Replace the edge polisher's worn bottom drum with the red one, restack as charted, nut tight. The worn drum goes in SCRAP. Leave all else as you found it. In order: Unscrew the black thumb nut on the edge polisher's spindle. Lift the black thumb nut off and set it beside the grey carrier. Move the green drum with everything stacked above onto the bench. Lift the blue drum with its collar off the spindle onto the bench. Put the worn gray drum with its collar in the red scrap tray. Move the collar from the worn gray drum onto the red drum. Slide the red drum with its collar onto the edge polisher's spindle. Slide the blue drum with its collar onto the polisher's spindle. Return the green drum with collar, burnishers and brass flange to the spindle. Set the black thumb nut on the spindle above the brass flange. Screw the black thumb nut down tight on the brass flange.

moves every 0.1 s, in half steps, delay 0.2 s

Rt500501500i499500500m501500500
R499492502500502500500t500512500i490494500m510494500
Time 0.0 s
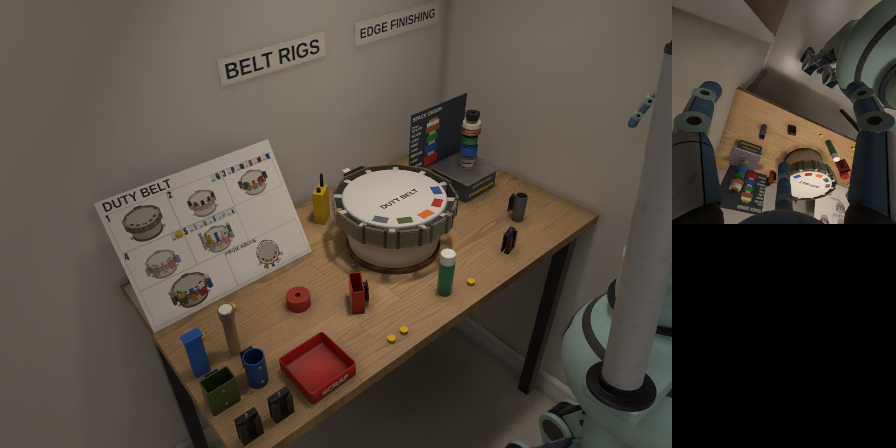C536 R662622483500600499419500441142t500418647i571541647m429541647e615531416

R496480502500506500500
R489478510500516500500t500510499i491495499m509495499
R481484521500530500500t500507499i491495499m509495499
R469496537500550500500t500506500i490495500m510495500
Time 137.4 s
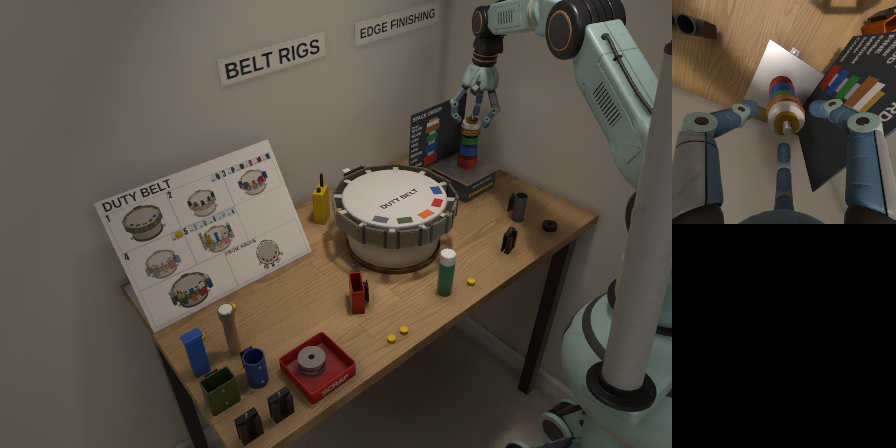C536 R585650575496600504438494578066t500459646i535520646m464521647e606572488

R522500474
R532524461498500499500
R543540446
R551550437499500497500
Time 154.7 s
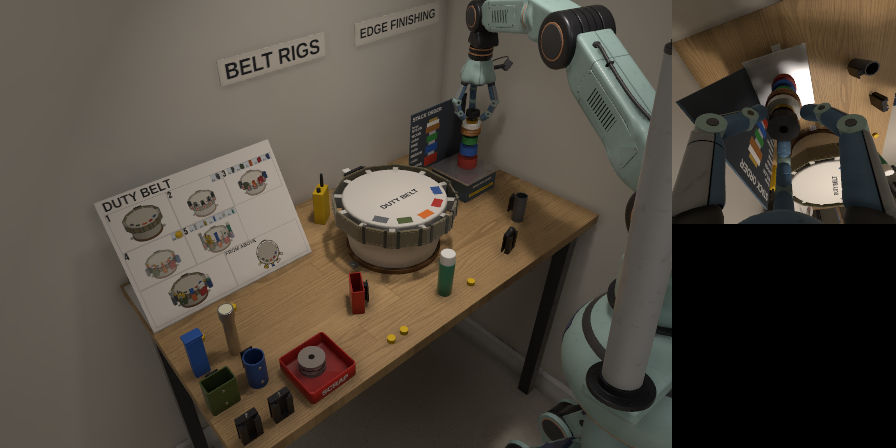C536 R584651576500600500488500401044t500470646i526515647m473515647e604578492

hold
Rt500504501i495497500m505497500
hold
Rt500505500i495497500m505497500
Rt500506500i495497500m505497500
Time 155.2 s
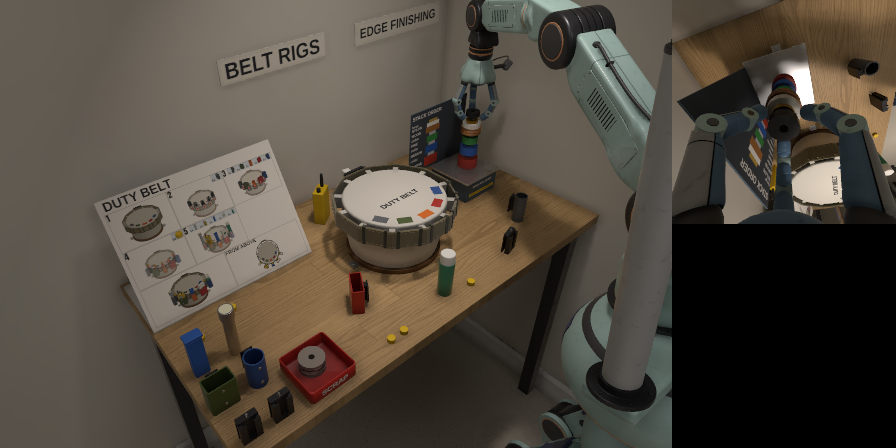C536 R584651576500600500488500401040t500472647i524514647m475514647e604579492

Rt500502499i499499499m502500499
Rt500506498i493496497m507496497
Rt500510495i487493493m513493493
Rt500514494i482490491m518490491
R500500500500516500500m517490492
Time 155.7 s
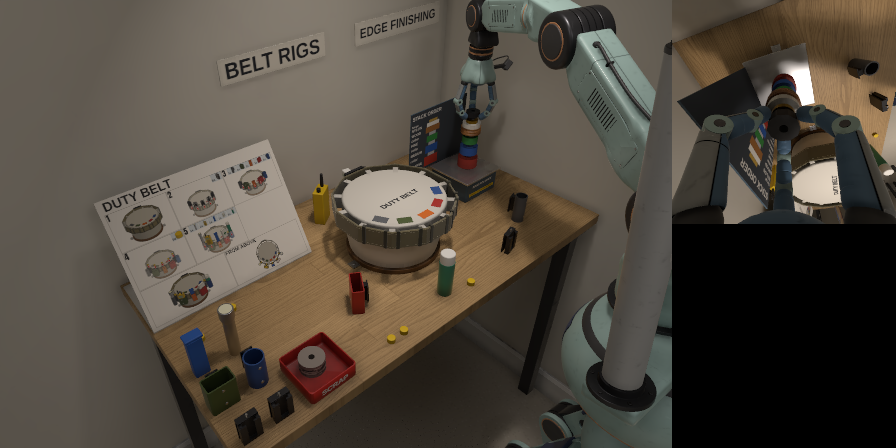C536 R584651576500600500488500401033t500475647i521512647m479512647e604579492

R500500500500558500500
R500500500500592500500m516490492
R500500500500604500500
R500500500500606500500
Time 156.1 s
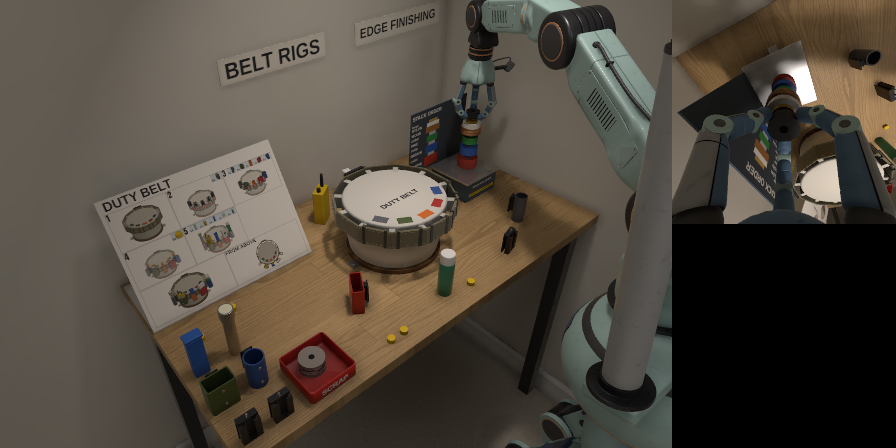C536 R584651576500600500451500413032t500476646i521512646m480512646e604579492

R500500500499606502500
R500500500499606502500
R500500500498604499500
R500500500498604499500
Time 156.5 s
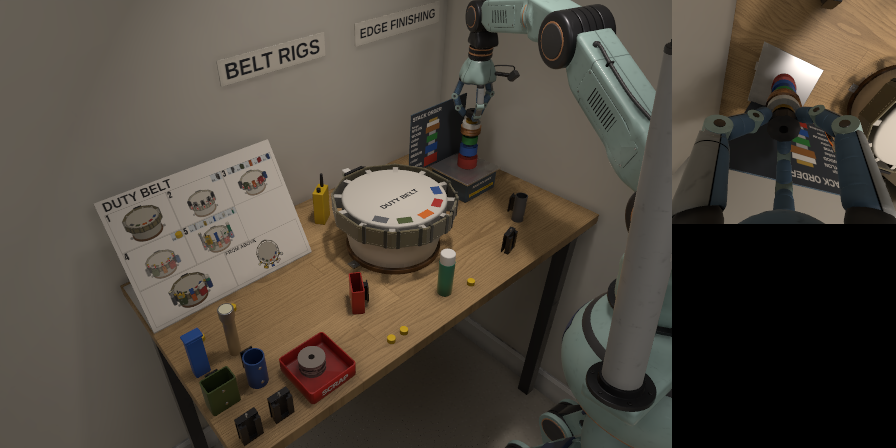C536 R584651576500600500403500475032t500476646i521512646m480512646e604578492

R501500498499606502500
R501500498499606502500
R500500500500608500500
R500498500500606500500
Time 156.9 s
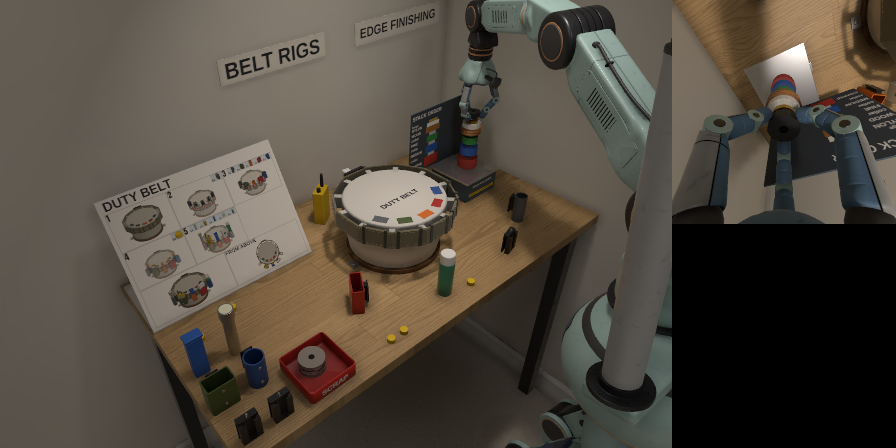C536 R584651576500600500414500552032t500476646i520512646m479512646e604579492

R501498498499606502500
R501500498499606502500
R500500500500604500500
R500500500500606500500
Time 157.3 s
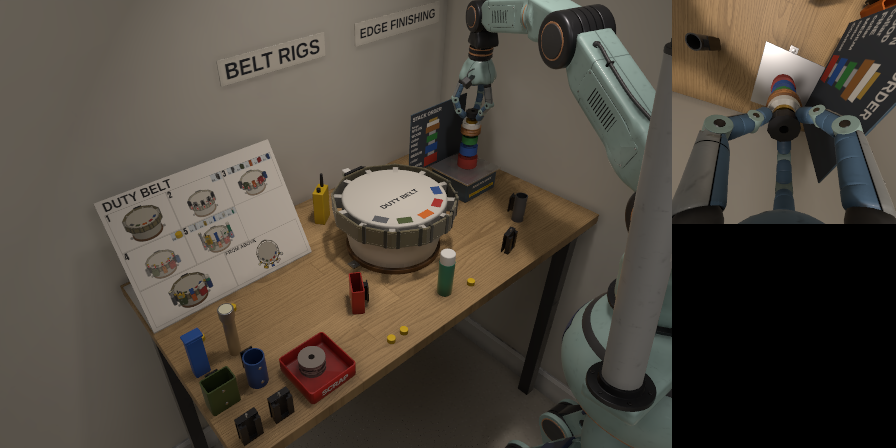C536 R584651576500600500467500595032t500476646i521512646m480512646e604578492

R500500500499606502500
R501500498499608502500
R501500498500608500500
R498500499500606500500
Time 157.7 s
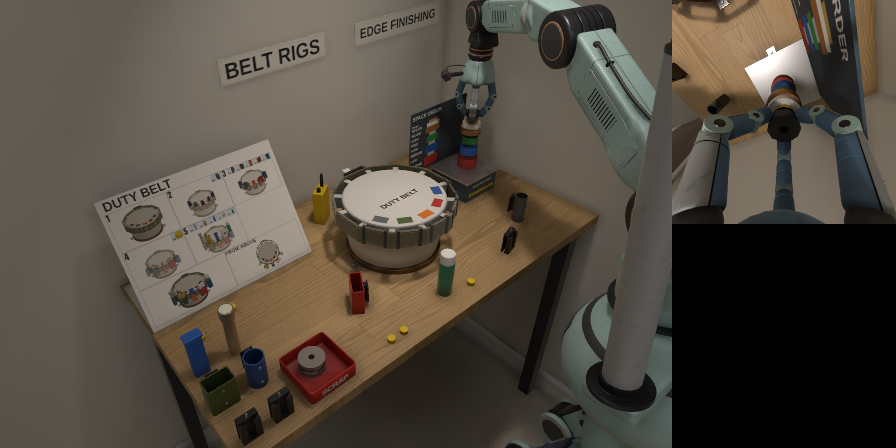C536 R584651576500600500546500589032t500476646i521512646m480512646e604578492

R498500499499606502500
R500500500499606502500
R500500500500604500500
R498500499500604500500
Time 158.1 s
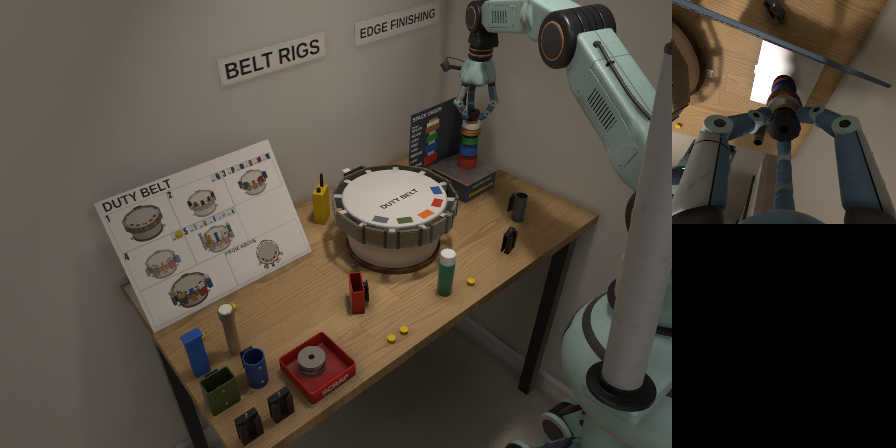C536 R584652576500600500596500528032t500476646i521512646m480512646e604579492

R500500500499606502500
R500500500499606502500
R500500500498604499500
R498500499498590499500
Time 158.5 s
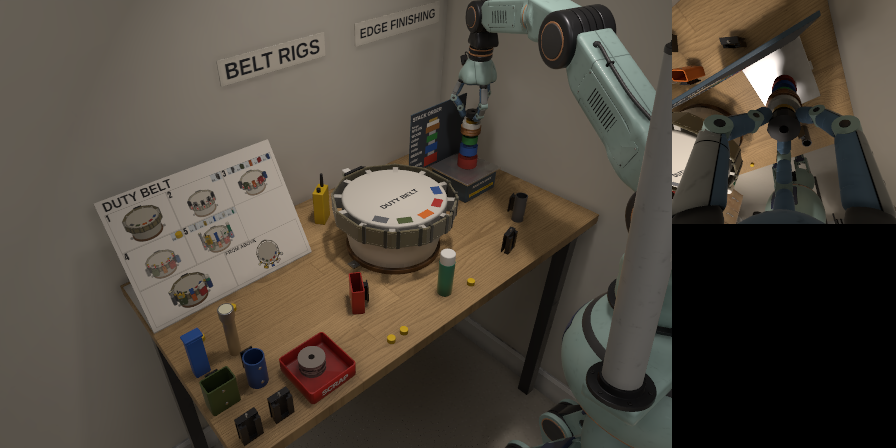C536 R584652576500600500588500452032t500476646i521512646m480512646e604579492

R500500500500548500500
R500498500500514500500
hold
hold
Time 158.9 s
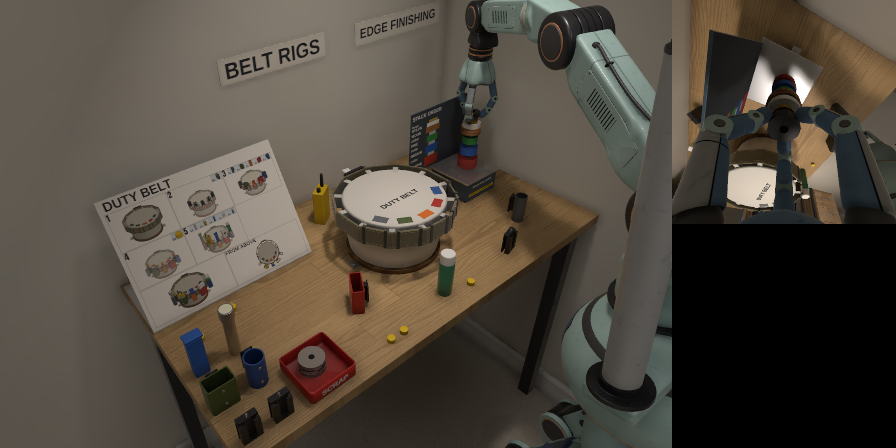C536 R584652576500600500552500415032t500476646i521512646m480512646e604579493

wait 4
Rt500508498i489495496m510493496
Rt500501500i498499500m502499500
Rt500498500i501501500m499501500
Rt500496500i503502500m497502500
Rt500496499i504502499m496502499
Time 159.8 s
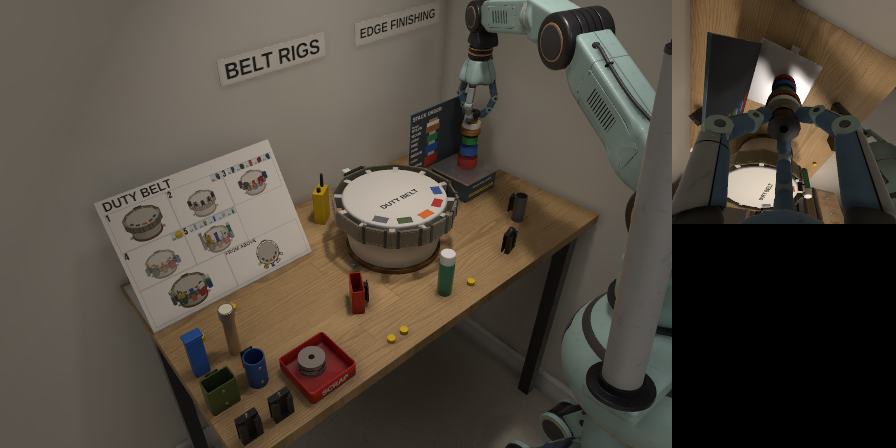C536 R584651576500600500552500415034t500475647i521512647m479512647e604579493

hold
hold
Rt500499500m498501500
R500500500500484500500
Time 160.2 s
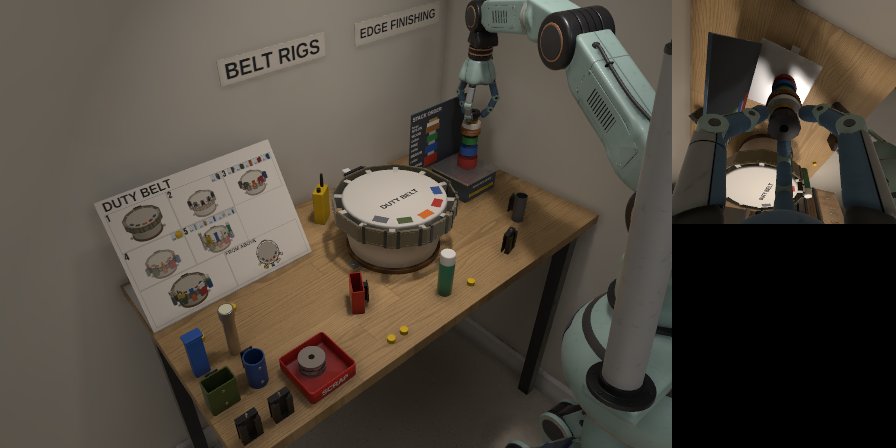C536 R584651576500600500552500415042t500471646i525514646m475514646e604579493

R500500500500442500500
R500500500502408501500i501501500
R500500500502396501500
R500498500500396500500
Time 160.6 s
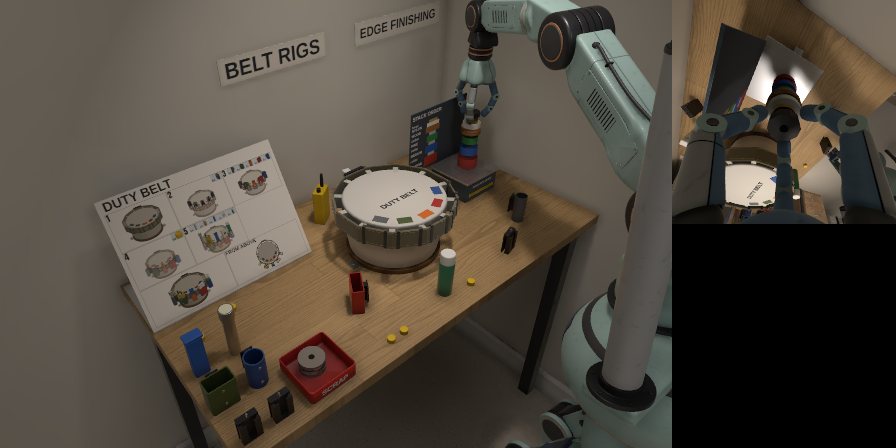C536 R584651576500600500581500441044t500470646i526515646m474515646e604579492

R500498500501394498500
R500500500501392498500
R500500500500394500500
R500500500500396500500
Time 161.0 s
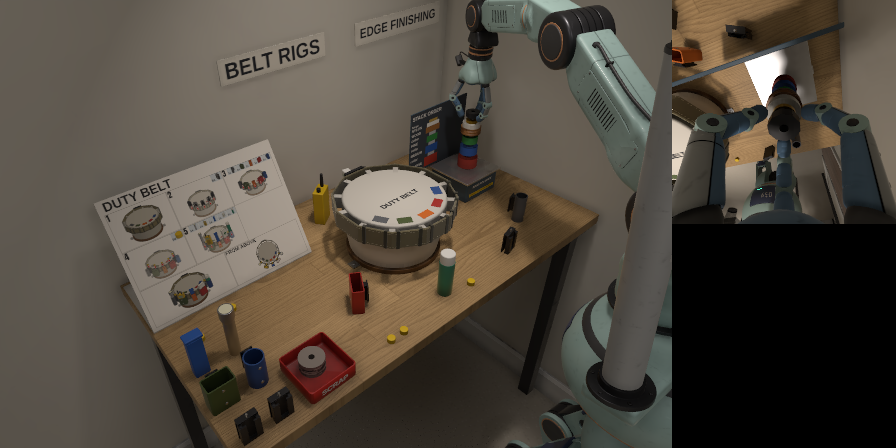C536 R584651576500600500600500507045t500470646i526515646m474515646e604579492

R500500500500396500500
R500500500500392500500
R500500500500394500500
R500500500500396500500
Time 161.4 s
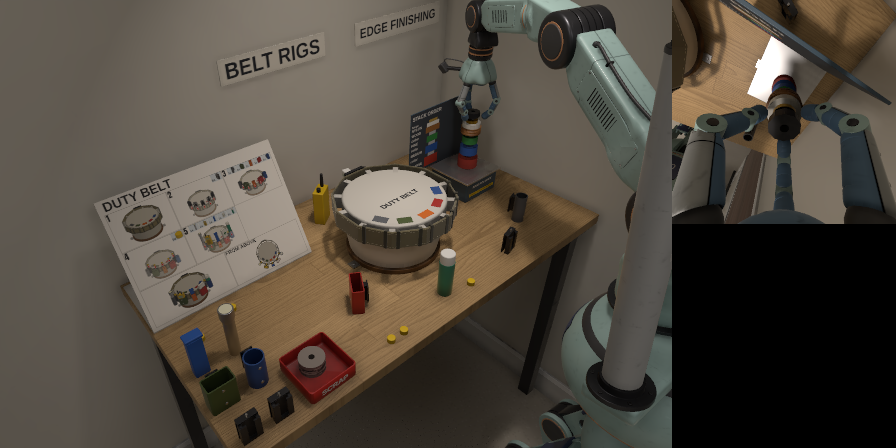C536 R584651576500600500565500576045t500470646i526515646m474515646e604579492

R500500500500396500500
R500500500500396500500
R499500502500394500500
R499500502502394501500
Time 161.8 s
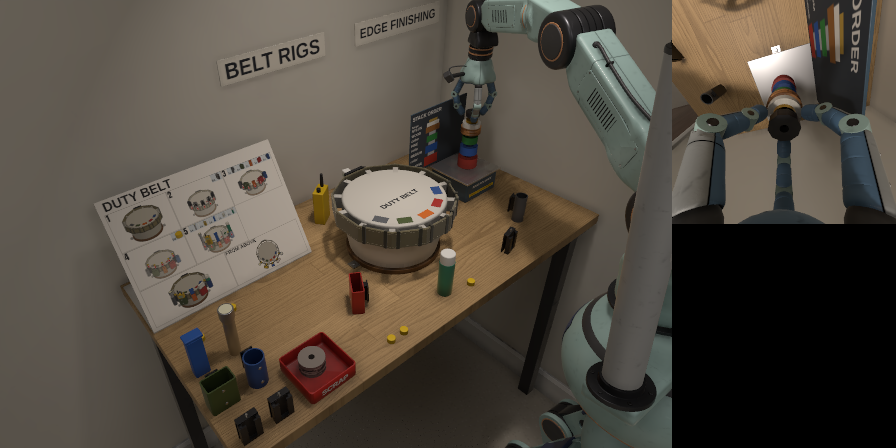C536 R584651576500600500480500598045t500470646i526515646m474515646e604579492

R500500500500394500500
R501498498500394500500
R498500499500394500500
R500500500501394498500
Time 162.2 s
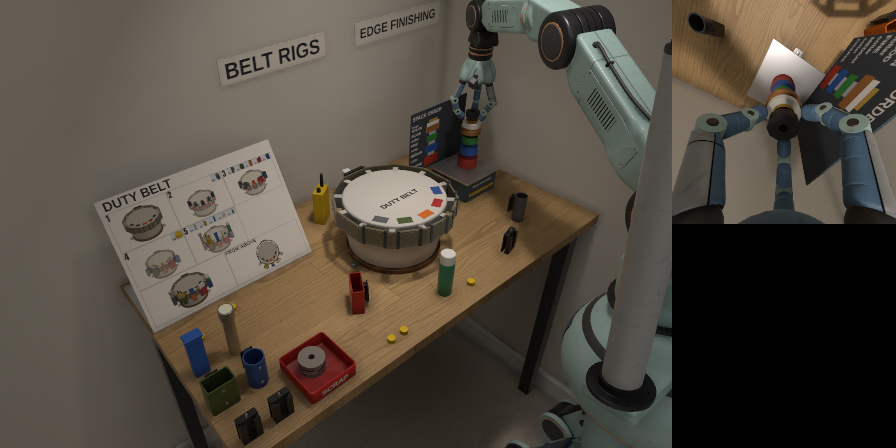C536 R584651576500600500422500563045t500470646i526515646m474515646e604579493

R500500500501396498500
R500500500500394500500
R500500500500396500500
R500500500502396501500
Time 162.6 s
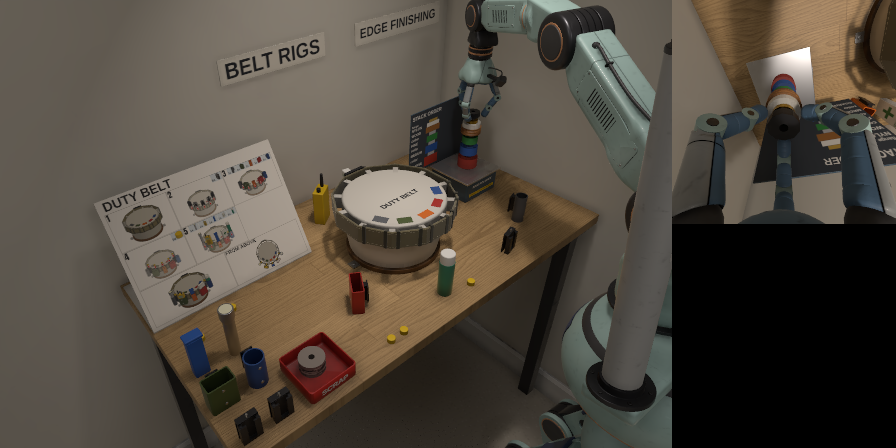C536 R584651576500600500403500477045t500470646i526515646m474515646e604579493

R500500500502394501500
R500500500500394500500
R499500502501394498500
R499500502501412498500
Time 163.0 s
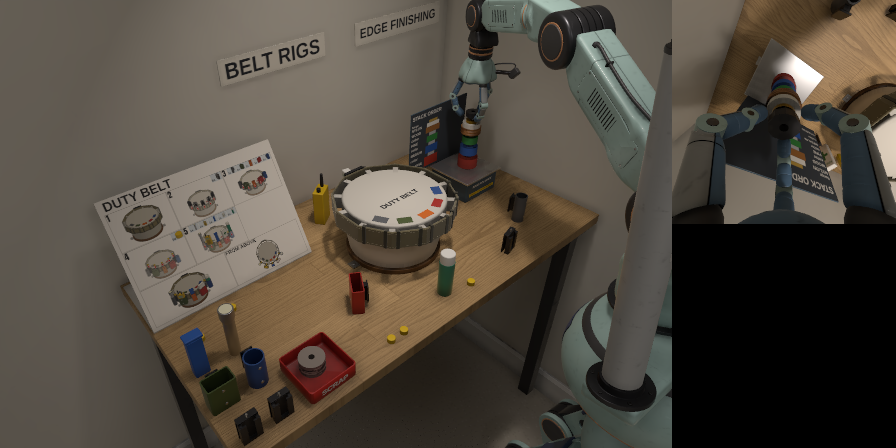C536 R584651576500600500440500420045t500470646i526515646m474515646e604579493

R500500500500452500500
hold
R500500500500498500500
hold
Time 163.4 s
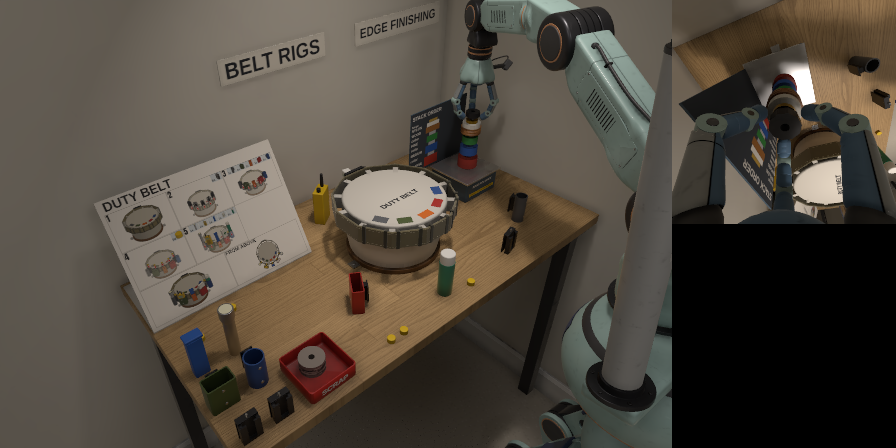C536 R584651576500600500487500401045t500470646i526515646m474515646e604580493

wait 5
Rt500504500i497498500m503498500
hold
Ri497498500m503498500
Rt500504500i497498500m503498500
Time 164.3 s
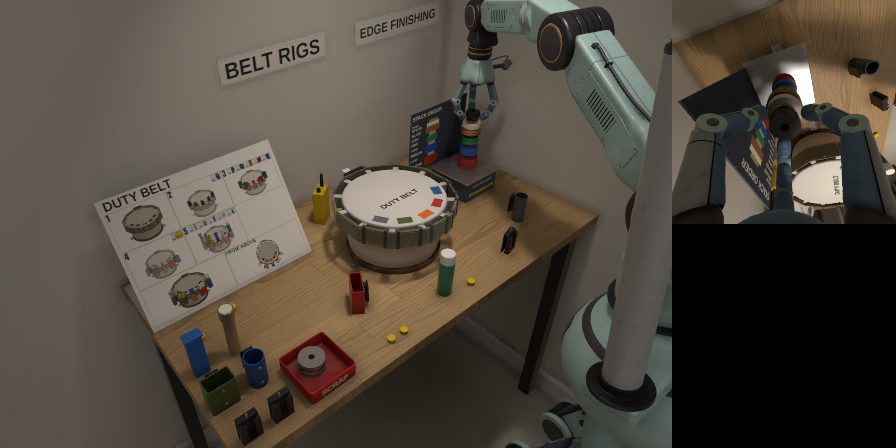C536 R584651576500600500487500401042t500472646i525515646m475514646e604580493

Ri497498500m503498500
R500502500t500499500i501500500m503498500
Rm501500500
Rt500505498i494497498m505498498
